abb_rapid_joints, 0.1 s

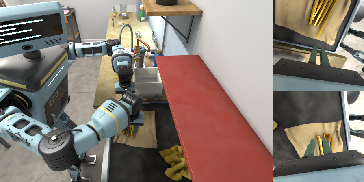R joints 112 29 -98 86 -84 86 -35, 529 -145 66, -1 0 -100, -100 -4 1, 26. L joints 106 21 -87 95 91 -92 -7, 470 59 72, 0 -1 -100, -99 -16 0, 12. Torso joints 482. Base. Camera 590 -599 746, -6 74 -67, 100 9 0
T_ROB_R: MoveAbsJ [112.3,28.5,-97.5,85.8,-83.5,86.3,-35.4], vmax, fine, tool0;
T_ROB_R: g_MoveTo 25.5;
T_ROB_L: MoveAbsJ [106.2,21.4,-87.4,94.9,90.5,-92.3,-7.2], vmax, fine, tool0;
T_ROB_L: g_MoveTo 11.8;
Set_torso [481.7];
Set_base [0.0,0.0,0.0];

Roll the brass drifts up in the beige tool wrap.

T_ROB_R: MoveAbsJ [112.0,28.4,-97.7,85.8,-83.7,86.0,-34.7], vmax, fine, tool0;
T_ROB_R: g_MoveTo 20.5;
T_ROB_L: MoveAbsJ [105.8,20.9,-87.8,94.2,90.1,-92.4,-8.9], vmax, fine, tool0;
T_ROB_L: g_MoveTo 0.5;
